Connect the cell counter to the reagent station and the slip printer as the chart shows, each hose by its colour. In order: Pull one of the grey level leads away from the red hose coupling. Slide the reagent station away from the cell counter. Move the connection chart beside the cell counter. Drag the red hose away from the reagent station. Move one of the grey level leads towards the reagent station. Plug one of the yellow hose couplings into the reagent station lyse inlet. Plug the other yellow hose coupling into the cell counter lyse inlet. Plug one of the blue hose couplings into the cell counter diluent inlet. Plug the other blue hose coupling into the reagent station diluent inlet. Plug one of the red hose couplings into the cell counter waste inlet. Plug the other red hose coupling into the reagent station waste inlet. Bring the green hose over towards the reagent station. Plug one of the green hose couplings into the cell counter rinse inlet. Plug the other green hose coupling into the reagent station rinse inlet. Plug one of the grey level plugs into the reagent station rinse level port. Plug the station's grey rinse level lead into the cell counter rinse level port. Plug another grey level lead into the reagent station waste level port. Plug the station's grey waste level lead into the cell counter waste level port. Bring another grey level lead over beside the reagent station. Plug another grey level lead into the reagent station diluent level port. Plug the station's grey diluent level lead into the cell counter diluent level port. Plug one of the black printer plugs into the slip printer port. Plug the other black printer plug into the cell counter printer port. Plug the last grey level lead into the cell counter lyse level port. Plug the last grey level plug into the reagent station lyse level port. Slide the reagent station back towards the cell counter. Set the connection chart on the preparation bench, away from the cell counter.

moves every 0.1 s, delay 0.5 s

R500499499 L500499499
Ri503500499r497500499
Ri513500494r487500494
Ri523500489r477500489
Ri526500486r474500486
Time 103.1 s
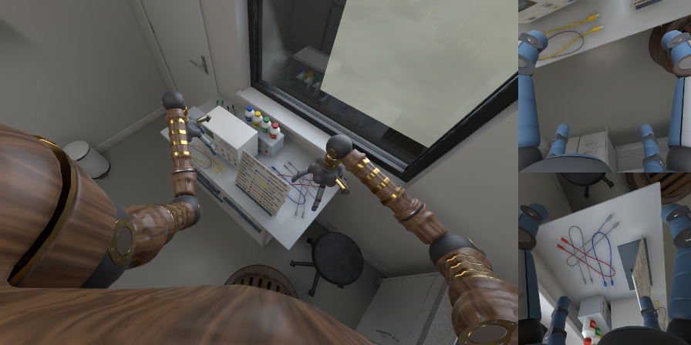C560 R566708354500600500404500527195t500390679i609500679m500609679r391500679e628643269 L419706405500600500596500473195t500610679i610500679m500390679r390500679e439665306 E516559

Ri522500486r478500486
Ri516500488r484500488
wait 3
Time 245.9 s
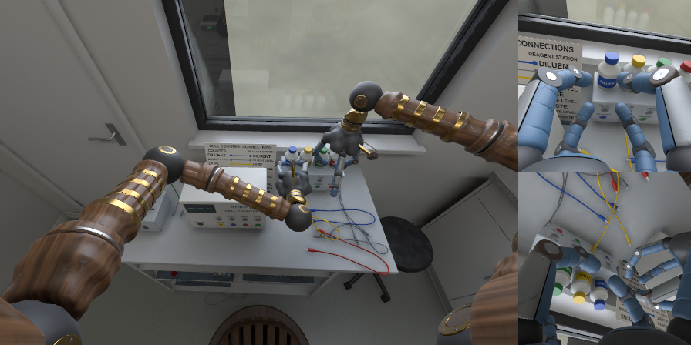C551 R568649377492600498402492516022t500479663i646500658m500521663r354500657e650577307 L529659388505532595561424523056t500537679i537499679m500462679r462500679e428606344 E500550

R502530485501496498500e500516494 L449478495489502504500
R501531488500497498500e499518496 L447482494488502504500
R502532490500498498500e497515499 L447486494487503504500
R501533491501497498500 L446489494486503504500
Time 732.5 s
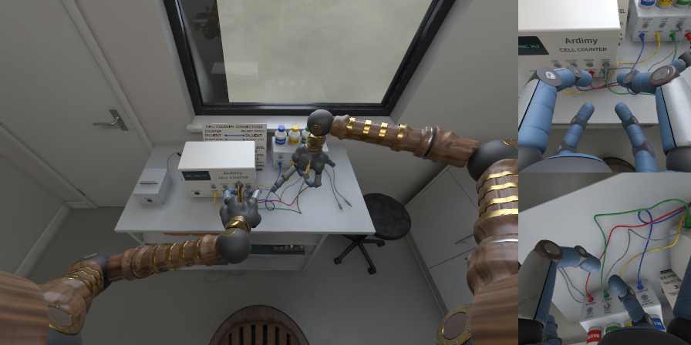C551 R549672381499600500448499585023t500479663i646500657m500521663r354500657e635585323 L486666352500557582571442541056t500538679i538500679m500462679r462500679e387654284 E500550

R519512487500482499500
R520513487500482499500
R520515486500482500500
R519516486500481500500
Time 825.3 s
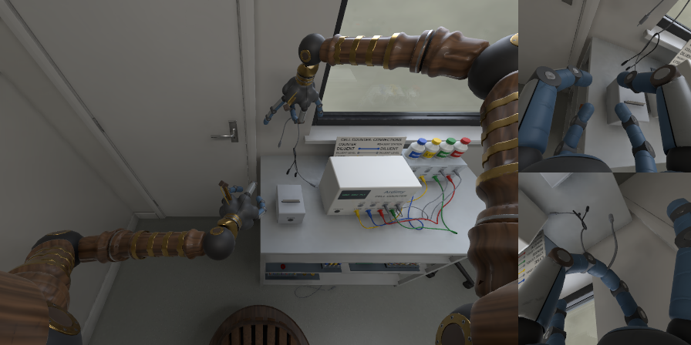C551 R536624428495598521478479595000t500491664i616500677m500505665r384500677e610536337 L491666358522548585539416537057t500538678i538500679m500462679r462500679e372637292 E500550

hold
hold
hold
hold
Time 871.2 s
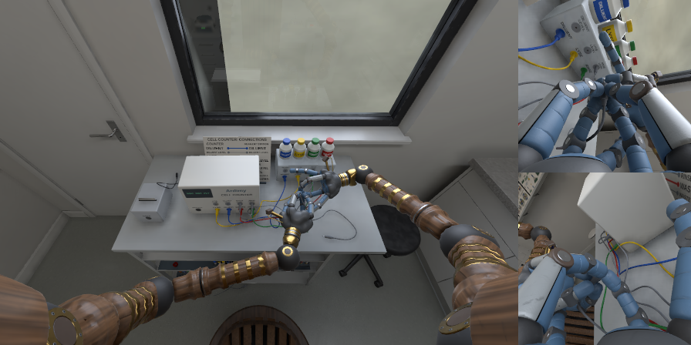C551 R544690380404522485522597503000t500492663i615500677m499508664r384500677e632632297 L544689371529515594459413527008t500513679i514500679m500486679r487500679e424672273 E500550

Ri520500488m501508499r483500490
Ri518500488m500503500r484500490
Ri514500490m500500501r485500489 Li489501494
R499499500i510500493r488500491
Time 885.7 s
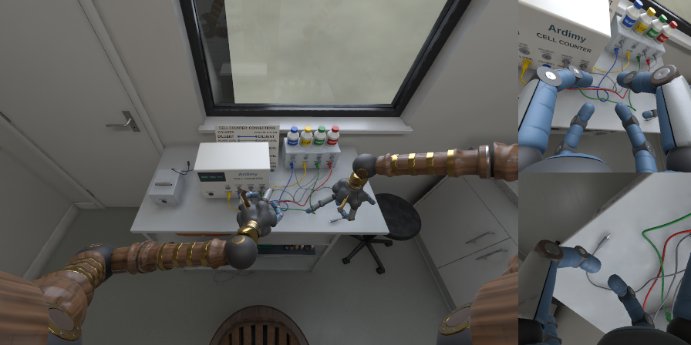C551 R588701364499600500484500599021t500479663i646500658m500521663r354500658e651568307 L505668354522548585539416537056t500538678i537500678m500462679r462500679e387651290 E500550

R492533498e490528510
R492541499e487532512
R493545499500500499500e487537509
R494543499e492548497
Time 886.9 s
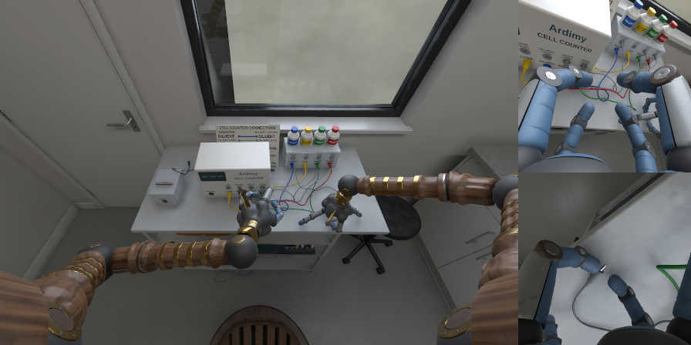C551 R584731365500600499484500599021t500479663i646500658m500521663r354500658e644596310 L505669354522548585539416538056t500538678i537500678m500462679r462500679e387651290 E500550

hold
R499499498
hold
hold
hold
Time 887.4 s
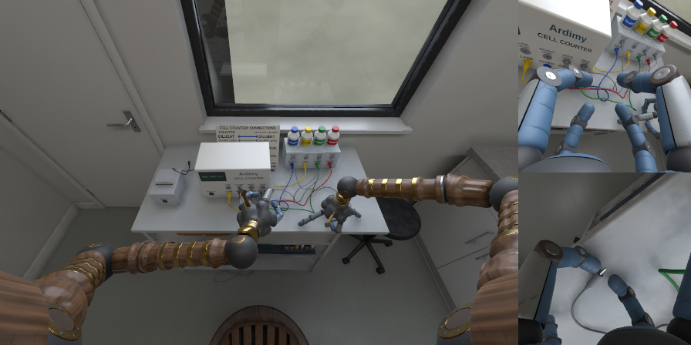C551 R585732365500600500484500599021t500479663i646500658m500521663r354500658e645596310 L505669354522548585539416538056t500538678i537500678m500462679r462500679e387651290 E500550

Rt500505500m500495500
hold
Rt500505500m500494500
Rt500505500m500494500
Rt500505500m500494500
Rt500505500m500494499
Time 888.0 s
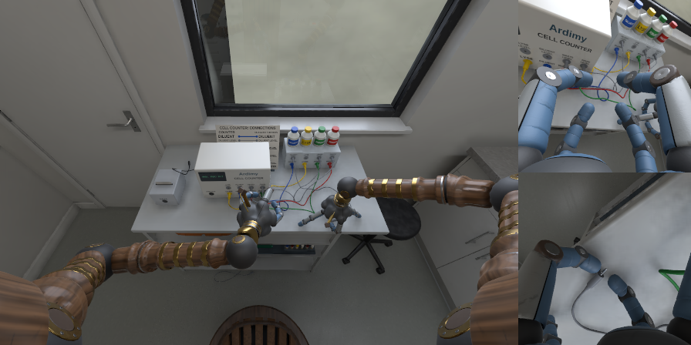C551 R585732364500600500484500599020t500480663i646500658m500520663r354500658e645596309 L505669354522548585539416538056t500538678i537500678m500462679r462500679e387651290 E500550

Rt500505500m500494499
Rt500502500m500495499
Rt500503497i497500502m500494495r503500502
Rt500502497i493500506m500496496r506500505
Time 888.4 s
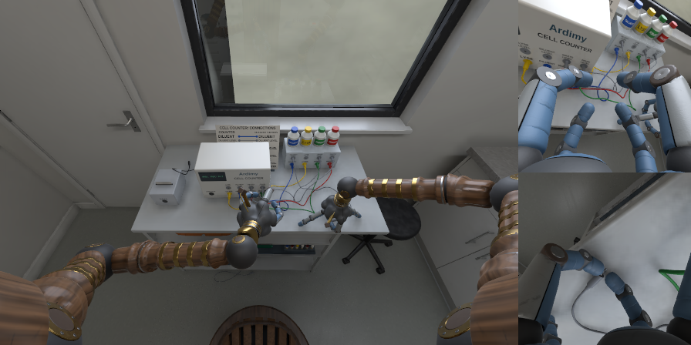C551 R585732364500600500484500599006t500487663i646500658m500513664r354500658e645596309 L505669354522548585539416538056t500538678i537500678m500462679r462500679e387651290 E500550

Rt500504497i493500506m500495496r507500506
Rt500503499i494500505m499496498r507500505
Ri492500506r508500506
Rt500504498i493500505m499494497r507500505
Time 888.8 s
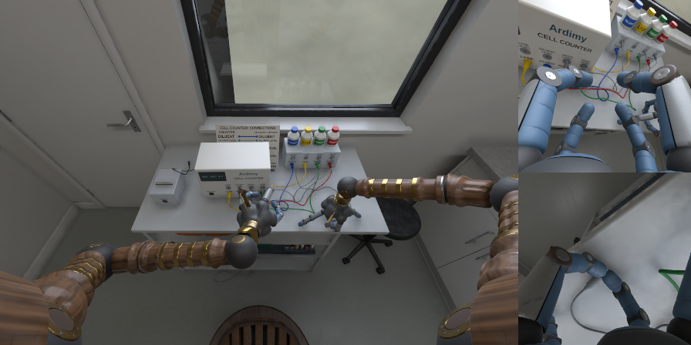C551 R585732364500600500484500599000t500490663i645500658m500508663r355500658e645596309 L505669354522548585539416538056t500538678i537500678m500462679r462500679e387651290 E500550

R500498499t500504497i493500505m499493496r507500505
R500497499t500505497i494500504m499493495
R499494499t500505496m500492494r505500503
R498489499t500506495i496500502m500491493r504500503
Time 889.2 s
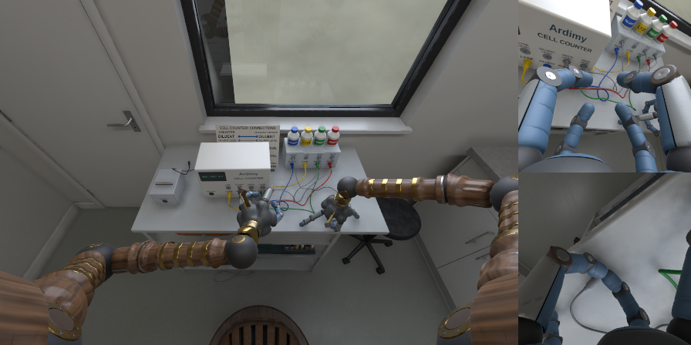C551 R585731364500600500484500599000t500492662i637500665m500507662r364500665e645596310 L505669354522548585539416538056t500538678i537500678m500462679r462500679e387652290 E500550

R499483499i496500502r504500502
R499479499i494500504m500490492r507500504
R499482499i492500505
R499491499i492500504r508500504
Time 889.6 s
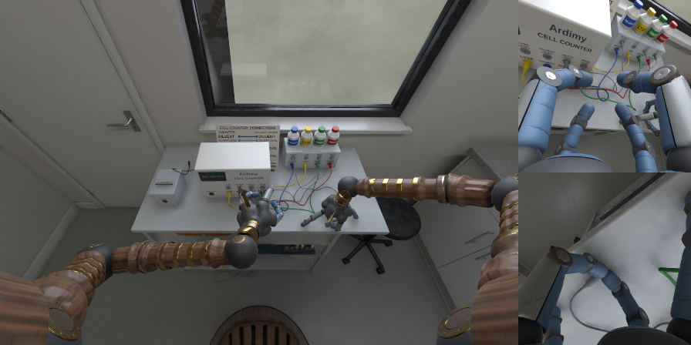C551 R585730364500600500484500599000t500492662i630500669m500507662r369500669e645595309 L505669354522548585539416538056t500538678i537500678m500462679r462500679e387651290 E500550

Ri495500502r507500504
Ri496500501r506500503
Ri497500501r504500502
hold
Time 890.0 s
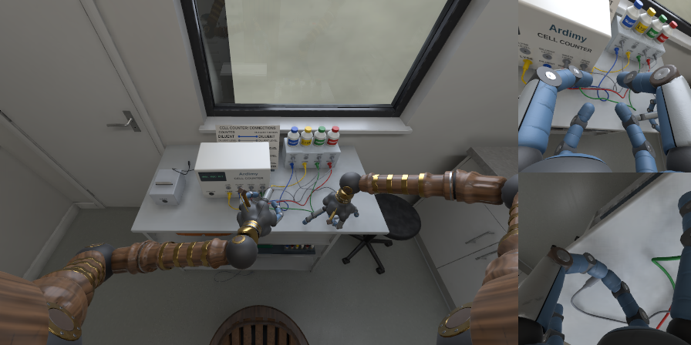C551 R585723364500600500484500599000t500492662i625500673m500507662r376500673e647590308 L505669354522548585539416538056t500538678i537500678m500462679r462500679e387651290 E500550

R499496499t500507494i498500501m500489491
R498486500499504504500t500508494e504494497
R498475501498508508500m500488490r501500500e510490490
R497465501497511510500t500509493m500487489e514489484
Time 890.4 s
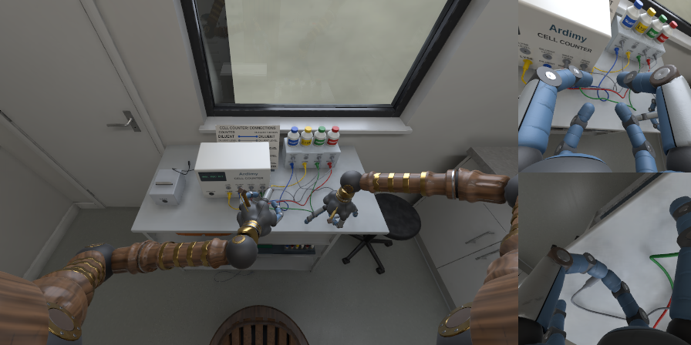C551 R585723364500600500484500599000t500492662i618500676m500507662r383500676e647590308 L505669354522548585539416538056t500538678i537500678m500462679r462500679e387651290 E500550

R494461502496513511500t500510491m500484486e514489483
R492465503495514512500t500512489m500481483
R489470505494514512500t500513489r499500500
R487476505493514512500t500513488i501500500m500480482r498500499
R487480505493513512500i503500499m500479481r497500499
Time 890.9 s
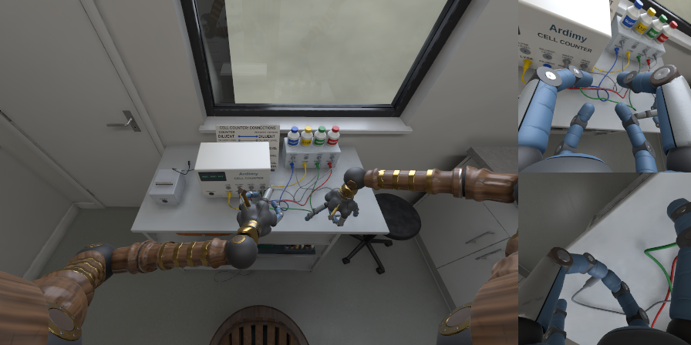C551 R584715365492600498492501600000t500492662i616500677m500507662r384500677e652586304 L505669354522548585539416538056t500538678i537500678m500462679r462500679e387651290 E500550

R487483504493513512500t500514487m500479480r497500499
R485484504492513511500i502500499m500478480e499512497 L500500498500500499500
R485485505491512511500t500515487m500477479e497512500 L504505498501498495500
R483486506491512511500e496515500 L508511498503495490500
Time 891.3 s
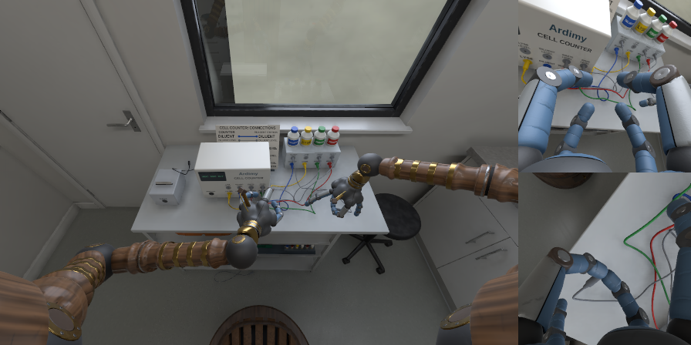C551 R579700367474596494513510599000t500492662i616500677m500507662r384500677e656585298 L505668354522548585539416537056t500538678i537500678m500462679r462500679e387651290 E500550

R483488507490512511500t500516485m500476477r501500500e494518502 L510513498503494488500
R482489507490511511500i499500500m500476476e493518503 L510512498503495487500
R482492507490511511500t500517484i498500501m500475475r502500501e491519506 L510511498503495486500
R482494507489511511500 L509511498503495485500
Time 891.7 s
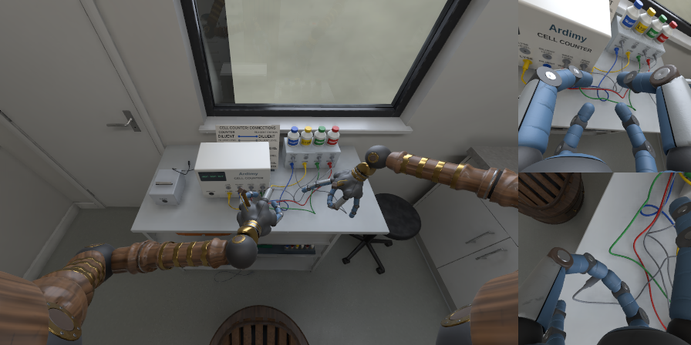C551 R573693369457590490529525592000t500492662i619500676m500507662r381500676e656590295 L505669354522548585537415538056t500538678i537500678m500462679r462500679e387652289 E500550

R483497507488510510500 L508511498503495485500
R483498507488510510500i498500501r502500501 L507510499504495486500
R483500507488509510500 L507510499503496486500
R483501508487509510500 L508510498503497485500e507508487
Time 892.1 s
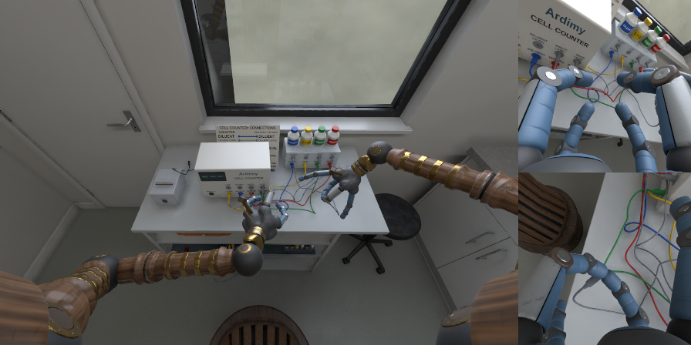C551 R565688372441579486539544581000t500492663i618500676m500507663r382500676e654597296 L510674354523540589518408536056t500538678i537500678m500462679r462500679e391658282 E500550

R483502508486509510500 L507510498503497485500e508508486
R484503507486508510500 L507510499503497485500
R483504507486507510500 L507509499503497485500
R483504508486507509500t500514487i501500500m500479480r499500499 L507510500503498486500
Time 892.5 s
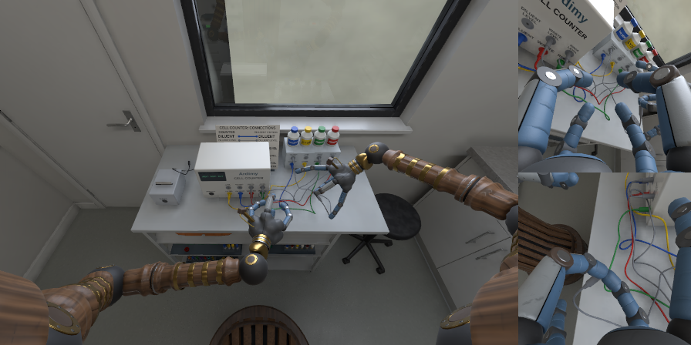C551 R558686375427566483542564564000t500492663i617500677m500507663r383500677e649606298 L514679354523530593494405532056t500538678i537500678m500462679r462500679e395662276 E500550

R483504508486506509500t500511490i503500499m500482484r497500498 L507510500503498486500
R483504508486505509500i505500497m500483485r495500497 L507510501503498485500
R477506512486505509500i505500497r494500497e467525516 L508511502503499485500e512507491
R471509515487504508500i505500497m500482484r495500498e458530517 L507511503502499485500
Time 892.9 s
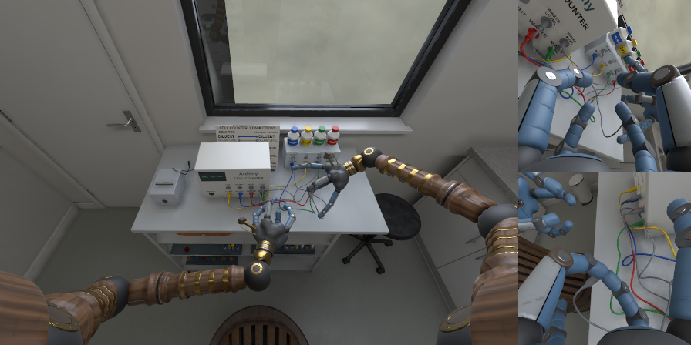C551 R551687379416550480538582543000t500492663i616500677m500507663r384500677e641616302 L518683354525520595471408527056t500538678i537500678m500462679r462500679e398666271 E500550

R470510514489503506500t500512489m500481483e457527518 L506511505502499485500
R475509512492502505500 L505511508503500485500
R485505507t500513488m500480481r501500500 L504510511503500486500
R495501501499501500500i498500501m500479481r502500501 L503508511502500489500
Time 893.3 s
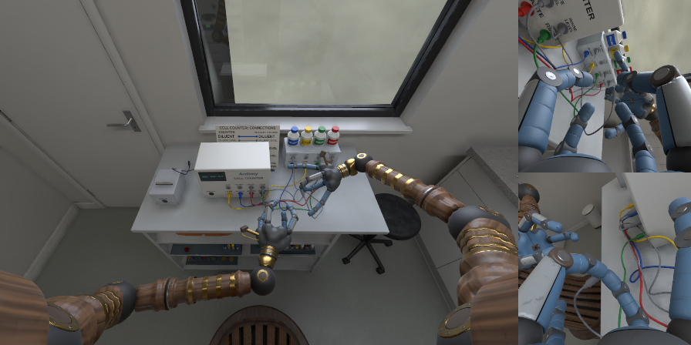C551 R543689383408533478528594521000t500492663i619500675m500507663r381500675e630625307 L522687355525510596451416521056t500538678i537500678m500462679r462500679e403669268 E500550

R500499499t500511490i495500503m500483485r505500502 L501504506501500494500
Rt500508493i493500504m501488490r506500503 L500501500500501498500
Rr506500503
hold
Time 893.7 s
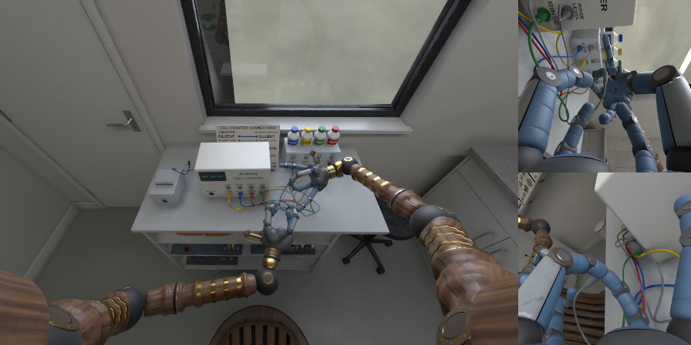C551 R532693389405521477520598505000t500492663i623500673m500507663r376500673e616633313 L525692358525500597433428518056t500538678i537500678m500462679r462500679e409671265 E500550

hold
hold
L501496505499500507500t500498499i498500499m500503499r503500499
L503492510498500515500t500491497i487500495m500514495r514500495
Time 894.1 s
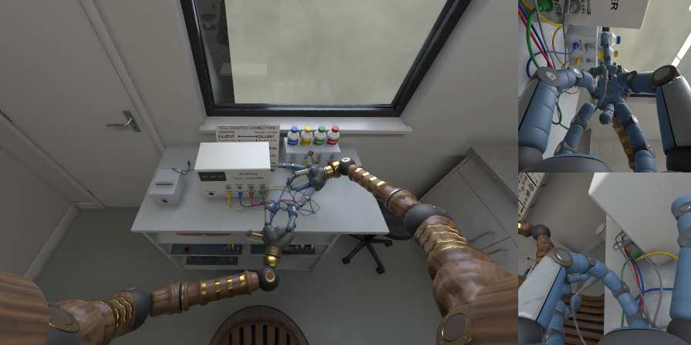C551 R531693390405521478520598505000t500492663i618500676m500507663r382500676e616633312 L525694361525497597427434517056t500538678i537500678m500462679r462500679e410671266 E500550

L503491512498500518500t500497499i496500499m500504498r505500498e504502499
L503492512498500517500t500490496i486500494m500515494r515500494e506502498
L503496518498500510500t500505502i507500503m500492503r493500503e511503498
L505499523e516504498
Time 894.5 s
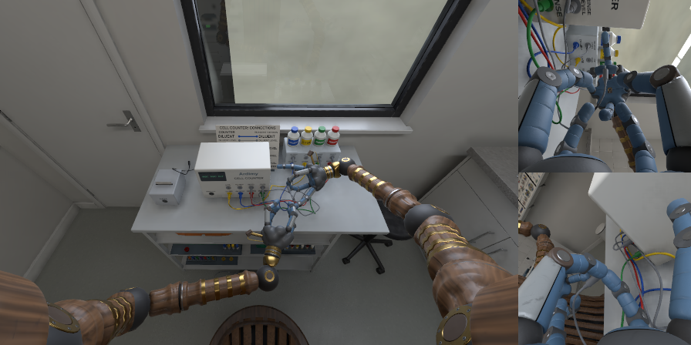C551 R532693390405521478520598505000t500492663i616500677m500507663r384500677e616633312 L526694361526498597428433517056t500538678i537500678m500462679r462500679e410671266 E500550

L505501524e517505498
L506502520e517505497
L506501515m500499501e517504496
L507501510
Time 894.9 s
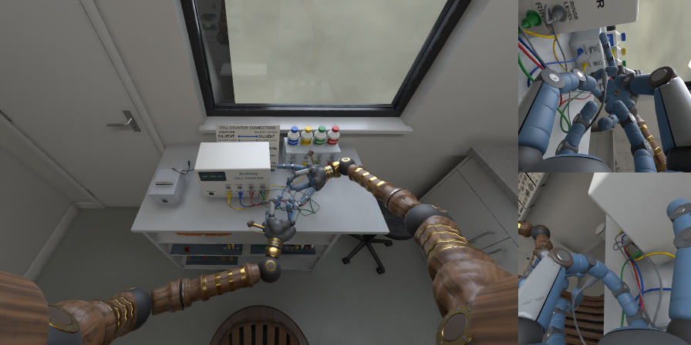C551 R532693390405521478520598505000t500492663i616500677m500507663r384500677e616633312 L527691368525507597447418520037t500530676i527500674m500473674r474500675e413672265 E500550

L506501506
L504501503
hold
hold
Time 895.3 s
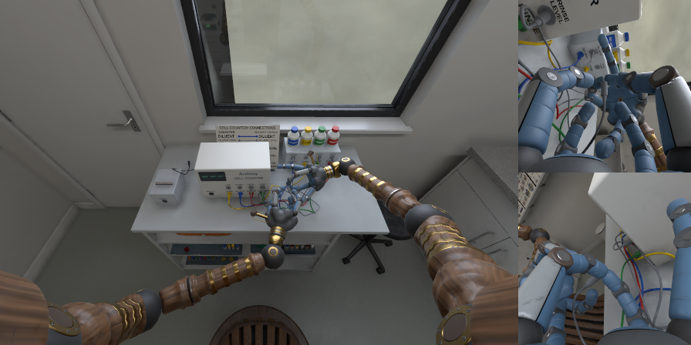C551 R532693390405521478520598505000t500492663i616500677m500507663r384500677e616633312 L530692378524508597448417520054t500537678i536500678m500463678r464500679e420674264 E500550

hold
hold
hold
L499499498
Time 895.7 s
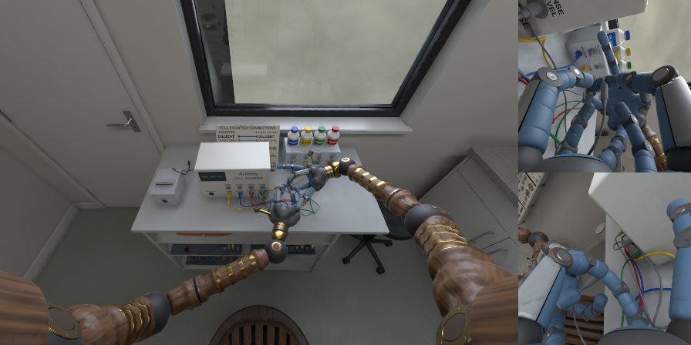C551 R531693390405521478520598505000t500492663i616500677m500507663r384500677e616633312 L533693381525508597447417520054t500537679i536500678m500463679r464500679e424675263 E500550

hold
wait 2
Lt500496500i496500500m500506499r505500500
Lm500506499
Lt500496500m500505500
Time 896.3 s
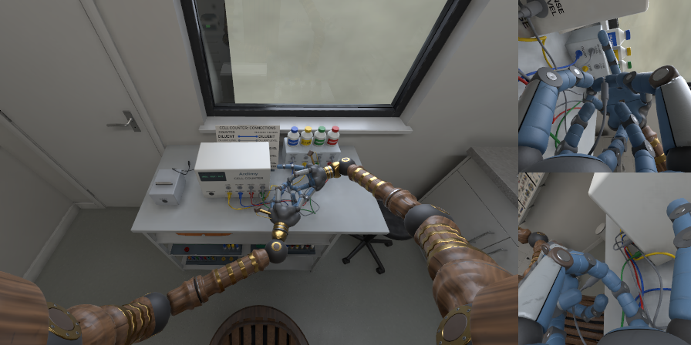C551 R531693390405521478520598505000t500492663i616500677m500507663r384500677e616633312 L533693380525508597447417520054t500537679i536500678m500463679r464500679e424675263 E500550

Lt500496500i496500500m500504500r505500500
Lt500496500i496500500m500504500r505500500
Lt500496500i496500500m500505500r505500500
Lt500496500i496500500m500504500r505500500
Lt500496500i496500500m500504500r505500500
Lt500496500i496500500m500505500r505500500
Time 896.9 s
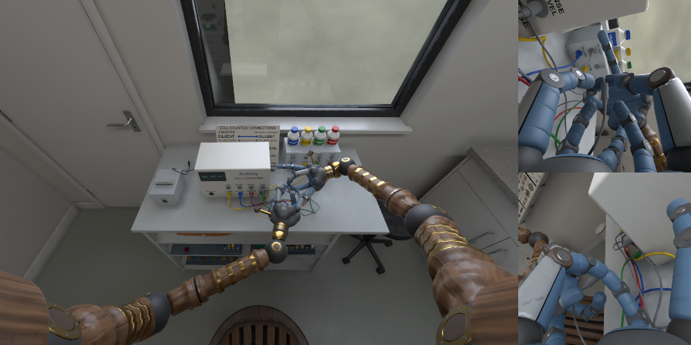C551 R531693390405521478520598505000t500492663i616500677m500507663r384500677e616633312 L533693380525508597447417520044t500533679i533500678m500469679r469500679e424675263 E500550

Lt500496500i496500500m500505500r505500500
Lt500496500i496500500m500505500r506500500
Lt500496500i496500500m500505500r506500500
Lt500496500i495500500m500505500r506500499
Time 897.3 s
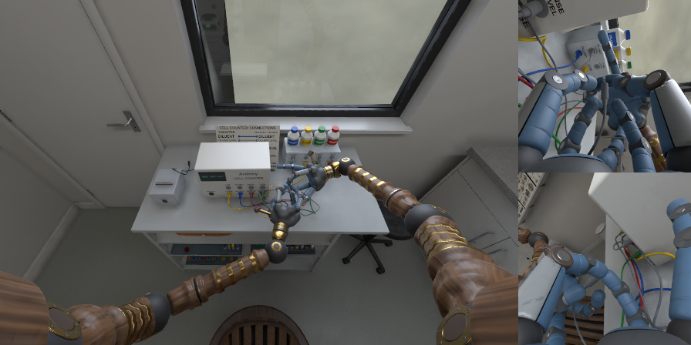C551 R531693390405521478520598505000t500492663i616500677m500507663r384500677e616633312 L533693380525508597447417520035t500528679i528500679m500473679r474500679e424675263 E500550

Lt500496500i495500500m500505500r506500499
Lt500496500i495500500m500505500r506500500
Lt500496500i495500500m500505500r500499500
Lt500496500i495500500r499500499
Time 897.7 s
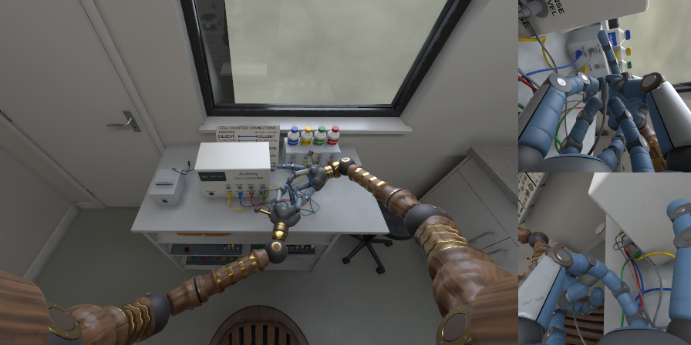C551 R531693390405521478520598505000t500492663i616500677m500507663r384500677e616633312 L533693380525508597447417520024t500523679i524500679m500479679r480500679e424675263 E500550

Lt500495500i495500500m500501499
Lt500495500i495500500m500500499
Lt500501500i497500500
Lt500497498i494500496m500510496r507500497
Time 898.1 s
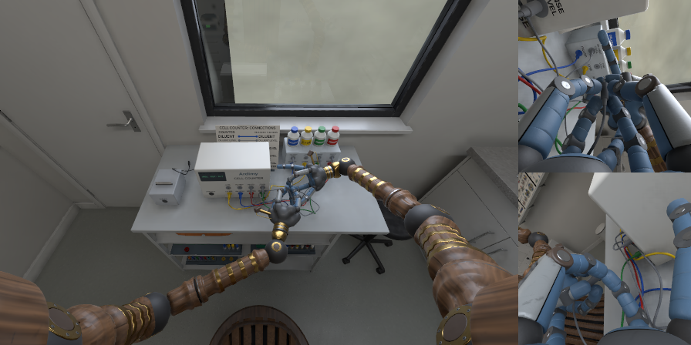C551 R531693390405521478520598505000t500492663i616500677m500507663r384500677e616633312 L533693380525508597447417520015t500518679i518500679m500484679r485500680e424675263 E500550

Lt500494496i490501493m500516493r512499494
Lt500493496m500514493
Li491500495
hold
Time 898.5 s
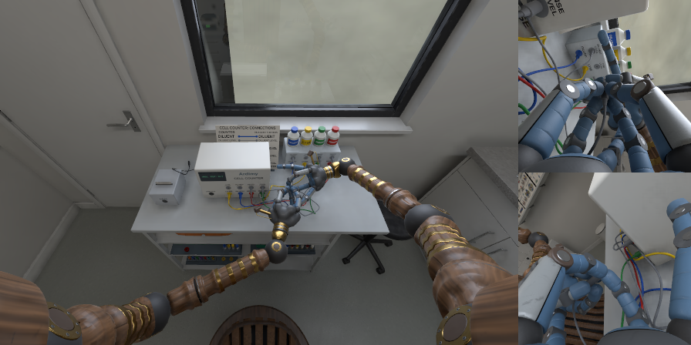C551 R532693390405521478520598505000t500492663i616500677m500507663r384500677e616633312 L533693380525508597447417520011t500514679i514500680m500483680r483500679e424675263 E500550

hold
Rt500504497m500494495
Rt500501500m500499500
R499499499t500499500m500501500
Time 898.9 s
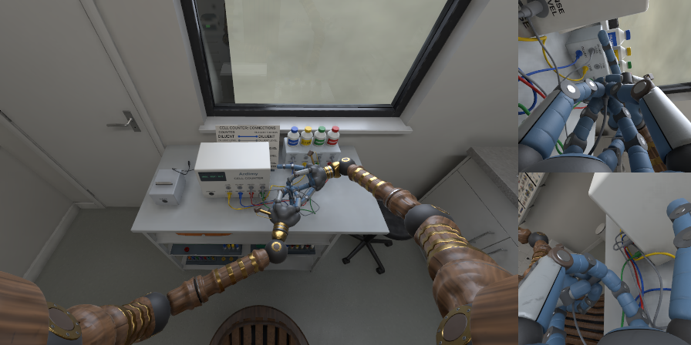C551 R531693390405521478520598505000t500492663i616500677m500507663r384500677e616633312 L533693381525508597447417520008t500514678i513500678m500486679r485501678e424675263 E500550

Rt500498500m500502500
Rt500497500m500503500
Rt500496500m500504500
Rt500492500i512500493m500508500r487500494
Rt500495500i517500491r481500489 Lm498511494r509498495
Ri524500485r481500489
